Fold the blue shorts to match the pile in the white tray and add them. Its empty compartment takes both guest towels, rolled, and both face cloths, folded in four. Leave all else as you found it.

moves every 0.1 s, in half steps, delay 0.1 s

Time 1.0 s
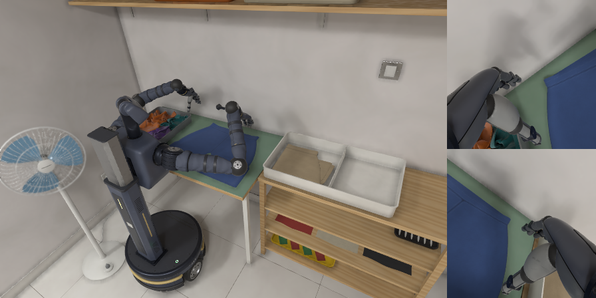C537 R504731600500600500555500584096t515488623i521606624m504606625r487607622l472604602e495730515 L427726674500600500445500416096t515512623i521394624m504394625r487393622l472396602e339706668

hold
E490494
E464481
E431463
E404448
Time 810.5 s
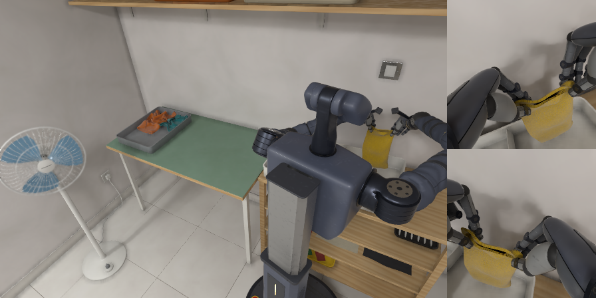C537 R689714542477592531552485584004t514529626i521549625m504547625r488547622l472549609e677658429 L668715554541591496448520417001t514466626i525450626m507449627r490457556l478458551e559704532

hold
hold
hold
hold
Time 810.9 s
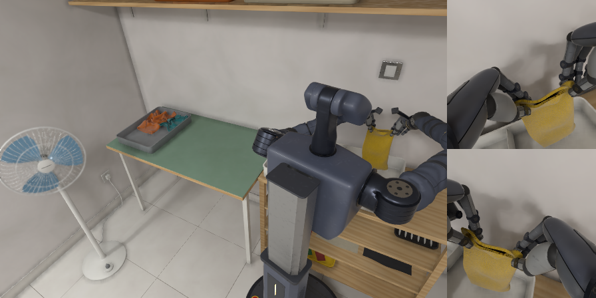C537 R689714542477592531552485584004t514529626i521549625m504547625r488547622l472549609e677658429 L668715554541591496448520417001t514466626i525450626m507449627r490457556l478458551e559704532

hold
hold
hold
hold
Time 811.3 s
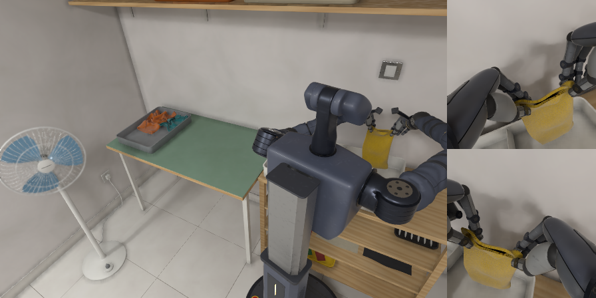C537 R689714542477592531552485584004t514529626i521549625m504547625r488547622l472549609e677658429 L668715554541591496448520417001t514466626i525450626m507449627r490457556l478458551e559704532

hold
hold
hold
hold
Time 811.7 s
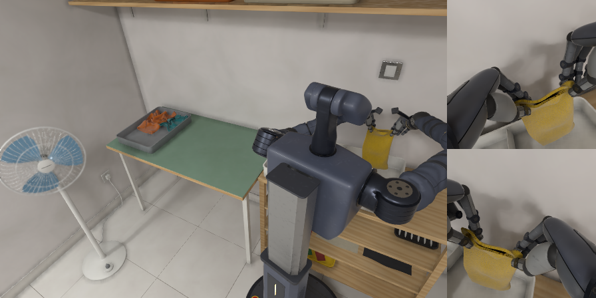C537 R689714542477592531552485584004t514529626i521549625m504547625r488547622l472549609e677658429 L668715554541591496448520417001t514466626i525450626m507449627r490457556l478458551e559704532

hold
hold
hold
hold
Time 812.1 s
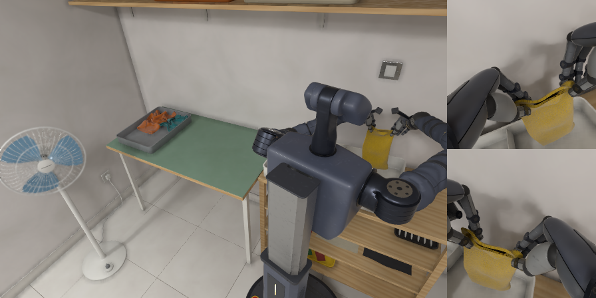C537 R689714542477592531552485584004t514529626i521549625m504547625r488547622l472549609e677658429 L668715554541591496448520417001t514466626i525450626m507449627r490457556l478458551e559704532

hold
hold
hold
hold
hold
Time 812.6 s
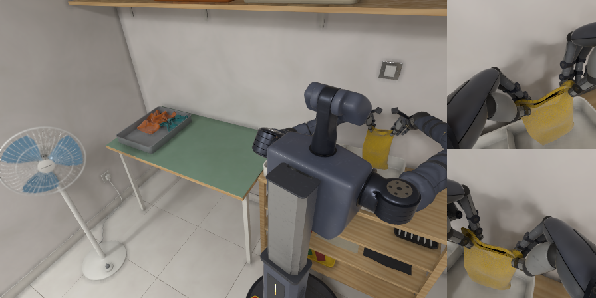C537 R689714542477592531552485584004t514529626i521549625m504547625r488547622l472549609e677658429 L668715554541591496448520417001t514466626i525450626m507449627r490457556l478458551e559704532

hold
hold
hold
R506500509 L504498507
R511500517 L511500517501500499500
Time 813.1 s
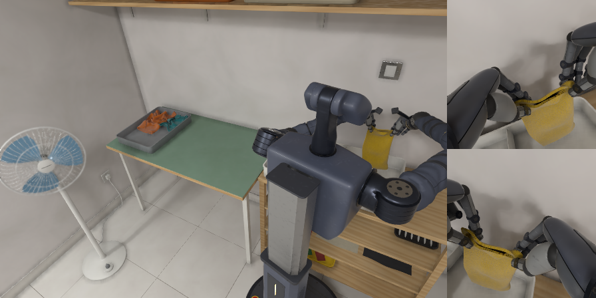C537 R689714542477592531552485584004t514529626i521549625m504547625r488547622l472549609e677658429 L668715554541591496448520417001t514466626i525450626m507449627r490457556l478458551e559704532

R514502523503500500500 L515500524503500497500
R515506524 L514502526504500499500
R511506520504502499500 L511502520504500499500
R506508511 L506506511503500497500
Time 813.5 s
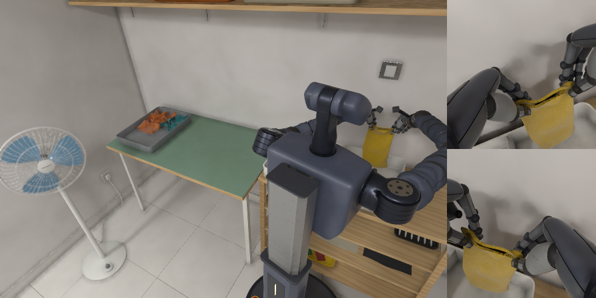C537 R692715548478592533553483583004t514529626i521549625m504547625r488547622l472549609e674663434 L672715560542591498448522417001t514466626i525450626m507449627r490457556l478458551e561703532

R500514503501500499500 L500514503e494502503
R497520497 L497522497
R497526494 L496528493
R496530490 L494530491
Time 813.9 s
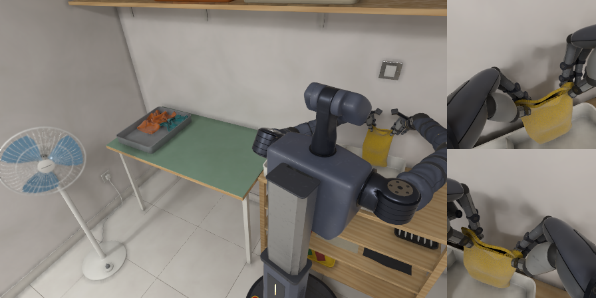C537 R692720548478592533552482583004t514529626i521549625m504547626r488547622l472549609e674665434 L671719559543590498448523418001t514466626i525450626m507449627r490457556l478458551e560704531

R493528487 L493526490
R490520487 L490522487
R489518483e509490489 L489518483
R489516480 L489516480
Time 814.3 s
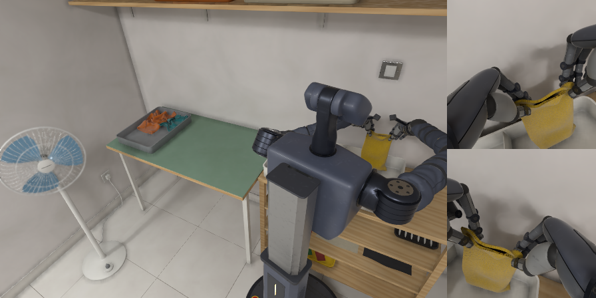C537 R690725545478592534553482583004t514529626i521549625m504547626r488547622l472549609e676665432 L670725557543590499448523418001t514466626i525450626m507449627r490457556l478458551e557708530

R487516479 L487516479
R486514477 L487516479
R486516477 L486518477
R487516479 L486516480
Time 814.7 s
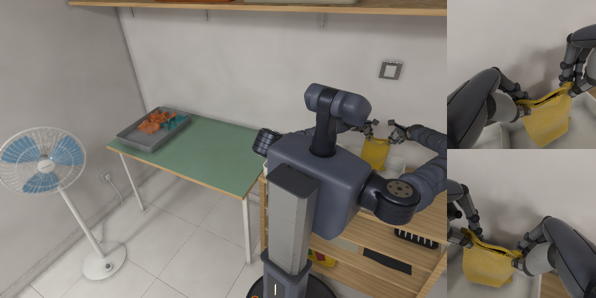C537 R688728541478592534553482583004t514529626i521549625m504547626r488547622l472549609e677663429 L667728553543590499448524418001t514466626i525450626m507449627r490457556l478458551e555711529

R487516482 L486518480
R487518482 L487518482
R487520482e506498489 L489520480
R489520480e506498489 L490518482
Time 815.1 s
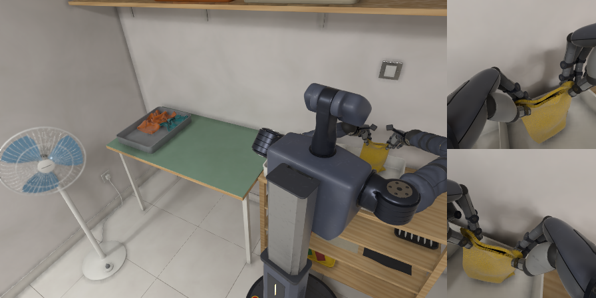C537 R685732537478592534553482583004t514529626i521549625m504547626r488547622l472549609e679662427 L664732549543590498448523418001t514466626i525450626m507449627r490457556l478458551e552714528

R489518480 L490518482
R487520482 L487518482
R487518482 L487518482
R489520480 L489520483
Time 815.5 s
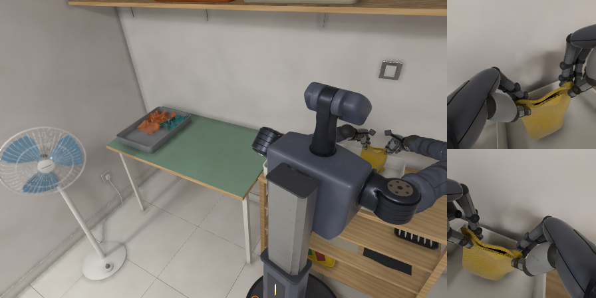C537 R683736533478592533553482583004t514529626i521549625m504547626r488547622l472549609e680664424 L662736545543590499448524418001t514466626i525450626m507449627r490457556l478458551e549717526

R487518482 L489518483
R487520482 L489520483
R489520483 L489518483e487508499
R489518483 L487518482
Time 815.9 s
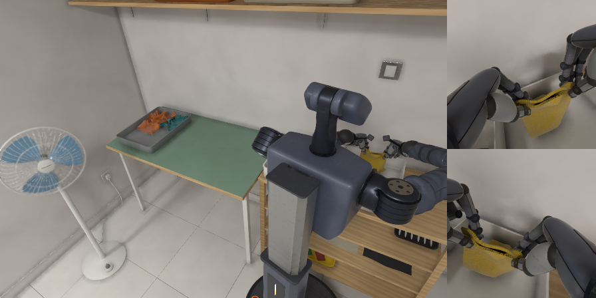C537 R680740529478592533553482583004t514529626i521549625m504547626r488547622l472549609e682669419 L660740541543590498448523418001t514466626i525450626m507449627r490457556l478458551e547720525

R489518483499500501500 L489518483499500501500
R490518482 L490520482
R489520480499500501500 L490520482
R487520482 L489520480499500501500
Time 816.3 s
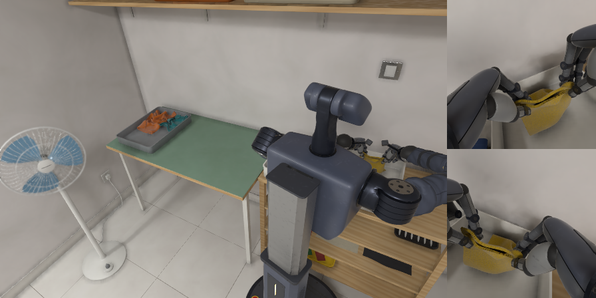C537 R678744525478592533553483583004t514529626i521549625m504547626r488547622l472549609e683673416 L657744537543590498448523417001t514466626i525450626m507449627r490457556l478458551e544722524

R489518483499500501500e501508493 L489518483
R489518483 L489520483
R489518483497500500500 L489518483499500501500
R489522480 L487520482
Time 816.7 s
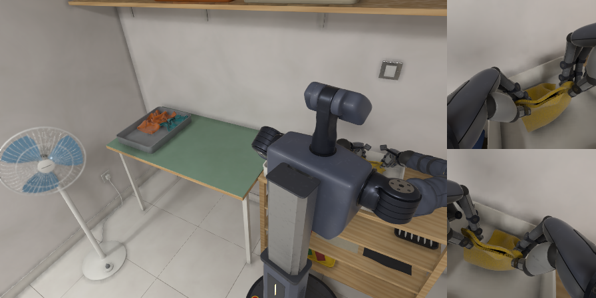C537 R675748521477592532553484583004t514529626i521549625m504547626r488547622l472549609e683676413 L655748533542591497448522417001t514466626i525450626m507449627r490457556l478458551e542724522

R490518482 L489520483
R489518483499500501500 L490520484499502501500
R492516486 L492514486
R494510491 L493510490
